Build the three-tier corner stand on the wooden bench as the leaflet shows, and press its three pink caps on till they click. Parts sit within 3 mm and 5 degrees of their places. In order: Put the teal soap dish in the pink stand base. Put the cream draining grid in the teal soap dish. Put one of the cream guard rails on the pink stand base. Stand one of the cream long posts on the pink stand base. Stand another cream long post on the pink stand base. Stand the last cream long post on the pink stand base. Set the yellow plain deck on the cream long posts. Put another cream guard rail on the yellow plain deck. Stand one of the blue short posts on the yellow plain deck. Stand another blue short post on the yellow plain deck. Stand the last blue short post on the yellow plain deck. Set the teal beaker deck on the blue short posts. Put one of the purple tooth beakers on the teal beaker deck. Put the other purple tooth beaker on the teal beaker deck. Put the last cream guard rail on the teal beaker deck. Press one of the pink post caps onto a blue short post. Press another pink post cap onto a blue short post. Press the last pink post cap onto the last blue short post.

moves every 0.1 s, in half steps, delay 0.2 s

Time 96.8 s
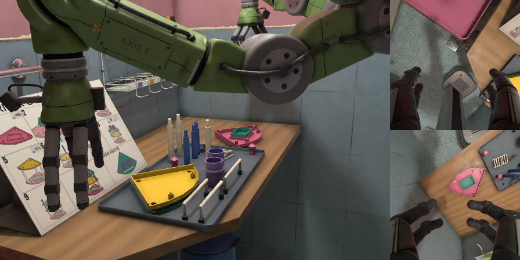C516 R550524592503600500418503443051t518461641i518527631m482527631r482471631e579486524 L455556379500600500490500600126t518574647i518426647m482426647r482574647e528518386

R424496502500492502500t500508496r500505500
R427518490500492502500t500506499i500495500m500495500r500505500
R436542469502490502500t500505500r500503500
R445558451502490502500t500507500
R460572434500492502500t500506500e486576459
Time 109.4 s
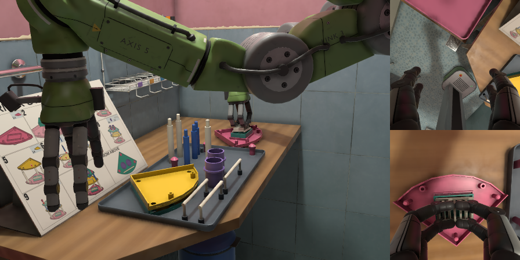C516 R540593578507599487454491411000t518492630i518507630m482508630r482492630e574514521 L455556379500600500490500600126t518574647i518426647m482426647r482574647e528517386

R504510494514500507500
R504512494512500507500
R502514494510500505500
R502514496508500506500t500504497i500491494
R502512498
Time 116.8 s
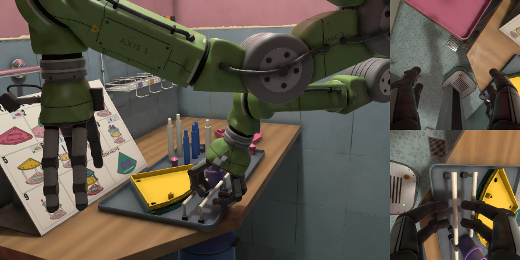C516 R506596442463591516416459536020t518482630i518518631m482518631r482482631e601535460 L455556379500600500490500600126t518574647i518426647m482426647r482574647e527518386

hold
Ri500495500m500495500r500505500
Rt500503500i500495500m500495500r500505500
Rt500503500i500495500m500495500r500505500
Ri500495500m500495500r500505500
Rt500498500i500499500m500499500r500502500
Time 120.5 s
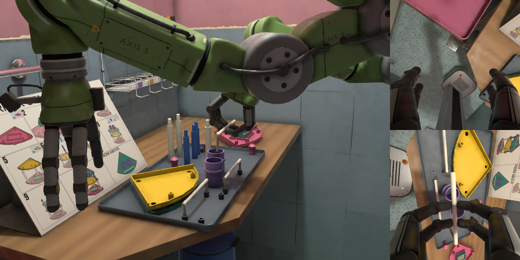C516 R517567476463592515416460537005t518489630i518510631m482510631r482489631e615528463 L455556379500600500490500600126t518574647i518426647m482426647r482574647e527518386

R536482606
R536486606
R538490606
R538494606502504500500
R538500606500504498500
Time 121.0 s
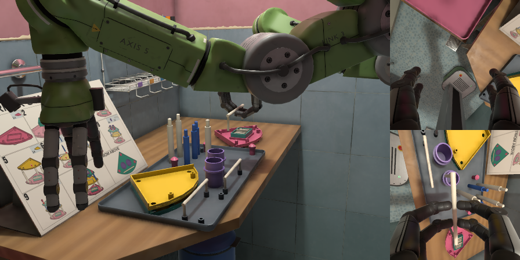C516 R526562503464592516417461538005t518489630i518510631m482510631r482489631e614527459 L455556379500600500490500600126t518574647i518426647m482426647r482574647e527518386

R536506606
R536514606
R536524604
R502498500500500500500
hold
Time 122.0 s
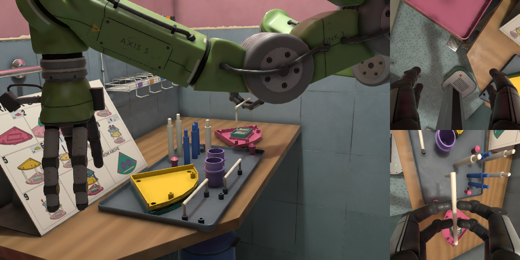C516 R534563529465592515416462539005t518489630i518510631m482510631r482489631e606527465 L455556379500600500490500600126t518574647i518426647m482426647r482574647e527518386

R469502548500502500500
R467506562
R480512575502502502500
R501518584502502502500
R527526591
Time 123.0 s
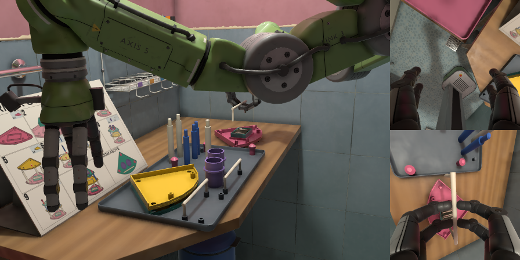C516 R537572563464592516418461542005t518489630i518510631m482510631r482489631e595527485 L455556379500600500490500600126t518574647i518426647m482426647r482574647e528518386

R544552536
R531554520
R517550509
R508536504
R504520498
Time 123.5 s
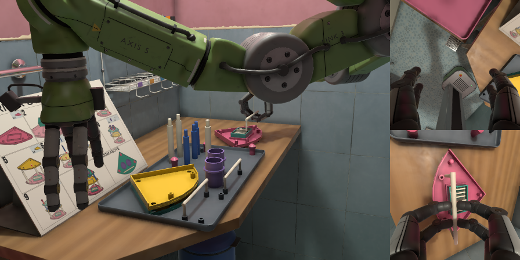C516 R549585574464592516418461542005t518489630i518510631m482510631r482489631e597530491 L455556379500600500490500600126t518574647i518426647m482426647r482574647e528518386

R502506498502502500500
hold
hold
R502500498
hold
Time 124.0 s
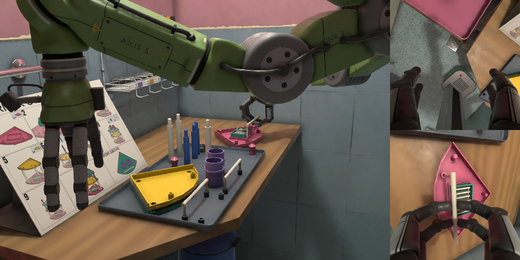C516 R549588574465592517418461542005t518489630i518510631m482510631r482489631e597531491 L455556379500600500490500600126t518574647i518426647m482426647r482574647e528518386

R502500498
R502500496
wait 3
R500500498500498500500
R500502498
R500504498
R502504498
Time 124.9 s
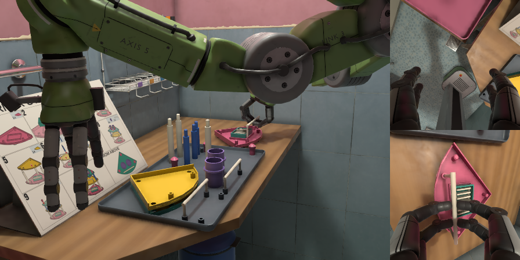C516 R549589574465592517418461542005t518489630i518510631m482510631r482489631e597532490 L455556379500600500490500600126t518574647i518426647m482426647r482574647e528518386

R502506498
R502506498
R502506500
R502504500
hold
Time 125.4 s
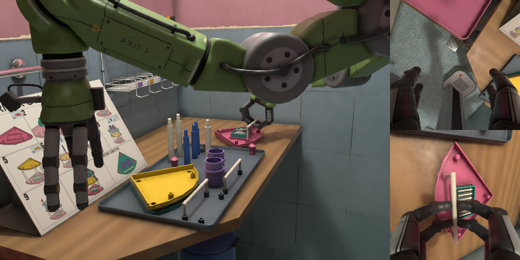C516 R549590573465592517418461542005t518489630i518510631m482510631r482489631e597532490 L455556379500600500490500600126t518574647i518426647m482426647r482574647e528518386

R500500498502500500500
hold
hold
hold
hold
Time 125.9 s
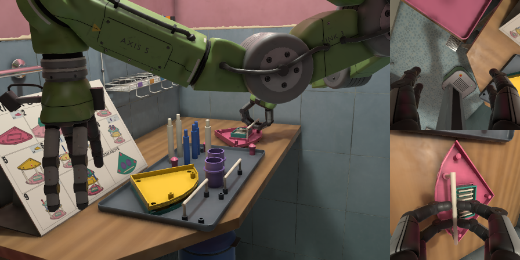C516 R549591574465592518418461541005t518489630i518510631m482510631r482489631e597532490 L455556379500600500490500600126t518574647i518426647m482426647r482574647e528518386

R502502500i500498498
R502506500
R502508498
R500506498
R500504498
R502504500
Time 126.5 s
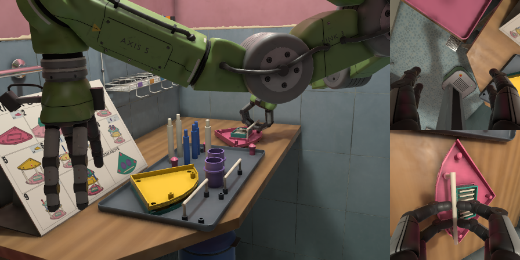C516 R549592574465592517418461541005t518489630i518510630m482510631r482489631e597533490 L455556379500600500490500600126t518574647i518426647m482426647r482574647e528518386

hold
R502500498
hold
hold
hold
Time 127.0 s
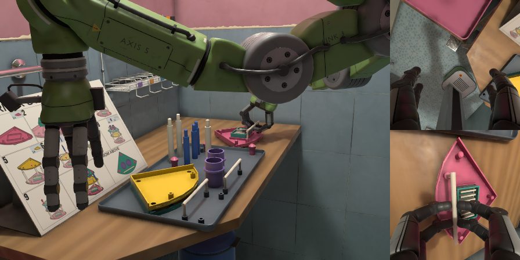C516 R549594574465592518418461541005t518489630i518510630m482510631r482489631e597533490 L455556379500600500490500600126t518574647i518426647m482426647r482574647e528518386

hold
Ri500499500m500499500r500501500
Rt500499500i500499500m500499500r500501500
Ri500501500m500501500r500499500
Rt500498500i500502500m500502500r500498500
Rt500498500i500503500m500503500r500497500
Rt500497500i500503500m500503500r500497500
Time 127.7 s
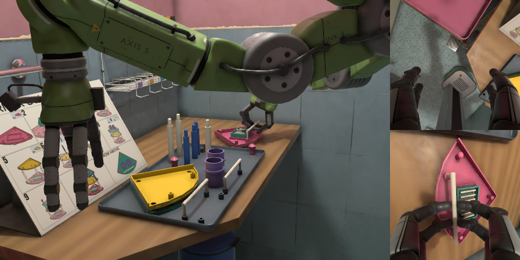C516 R549594574465592518418461541007t518488630i518511630m482511631r482488631e597533490 L455556379500600500490500600126t518574647i518426647m482426647r482574647e528518386

Rt500492501i500509500m500509500r500491500
Rt500490502i500511500m500511500r500490500
Rt500492501
hold
Rt500499499
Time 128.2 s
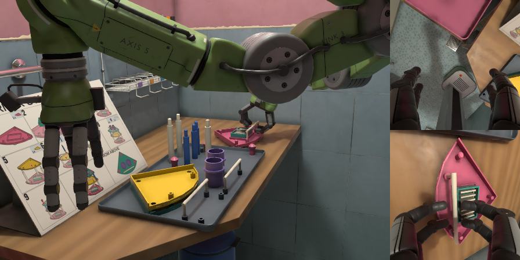C516 R549594573465592518418461541026t518478632i518520630m482520631r482479631e597533490 L455556379500600500490500600126t518574647i518426647m482426647r482574647e528518386

Ri500501500
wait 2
R500490498
R500478498
R493466488500496498500
R481462475502490494500
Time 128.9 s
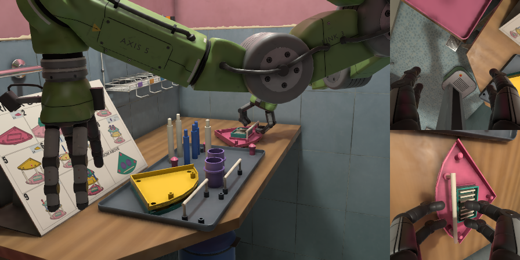C516 R549592573465592518418461541032t518476631i518524631m482524631r482477631e597533490 L455556379500600500490500600126t518574647i518426647m482426647r482574647e528518386

R468456458501484490500
R457450444503478486500
R448446435505476484500
R444444429505474482500
R442444425507472482500
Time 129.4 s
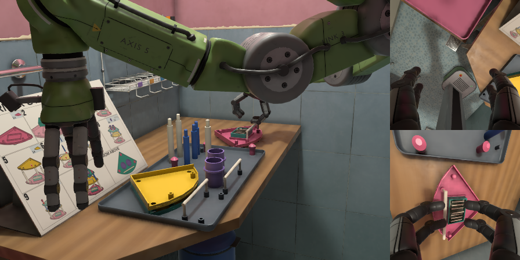C516 R542582564470594516410467530032t518476631i518524631m482524631r482477631e596530486 L455556379500600500490500600126t518574647i518426647m482426647r482574647e528518386

R442444425507470482500
R442448423507470484500
R440452421509470483500
R438458419511470483500e471488484
R435466417511470483500e469492484
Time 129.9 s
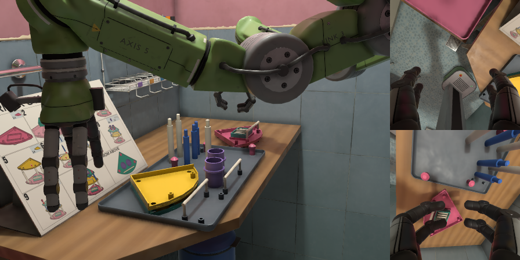C516 R528569547481597517402479507032t518476631i518524631m482524631r482477631e591526481 L455556379500600500490500600126t518574647i518426647m482426647r482574647e528518386

R438476421511470485500
R444488425511472487500
R452498434511476489500
R461504446510480491500
R472510461506486496500
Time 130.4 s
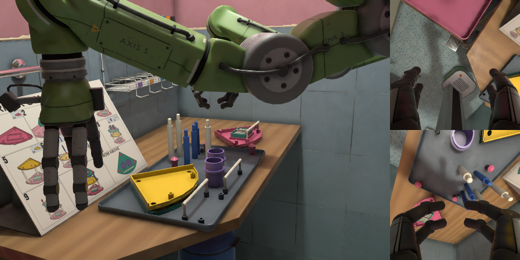C516 R511562525489596525403495478032t518476631i518524631m482524631r482477631e584523476 L455556379500600500490500600126t518574647i518426647m482426647r482574647e528518386

R487518479504492498500
R498518492
R500510498
R502502500
hold
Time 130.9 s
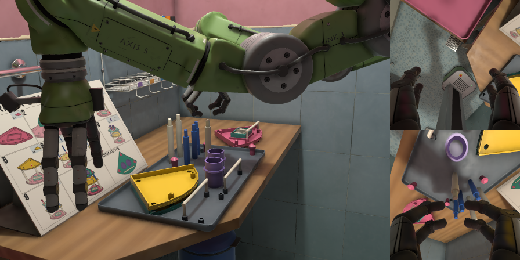C516 R506565518491595529405500469032t518476631i518524631m482524631r482477631e581524473 L455556379500600500490500600126t518574647i518426647m482426647r482574647e528518386

hold
hold
hold
R502498502
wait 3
R504490506498508500500t500497500i500503500m500503500r500497500
R505482514498518500500
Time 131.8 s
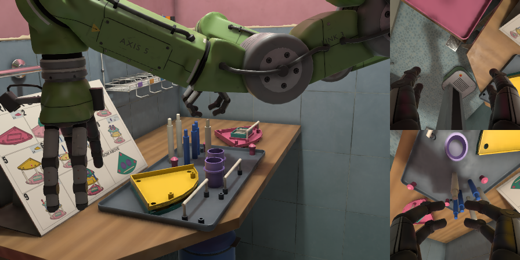C516 R506565519491595528405500469032t518476631i518524631m482524631r482477631e581525473 L455556379500600500490500600126t518574647i518426647m482426647r482574647e528518386

R505484518498530500500
R507492520498536500500
R505496522496538500500
R505500524496538500500
R505500524496538500500
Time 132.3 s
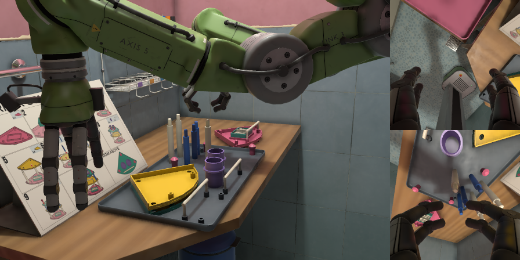C516 R507563522496596528401500487037t518473631i518526631m482527631r482474631e578521475 L455556379500600500490500600126t518574647i518426647m482426647r482574647e528518386

R507502522498538500500
R507504522498538500500
R507506522496540500500
R507508522496538502500
R505508522498538502500
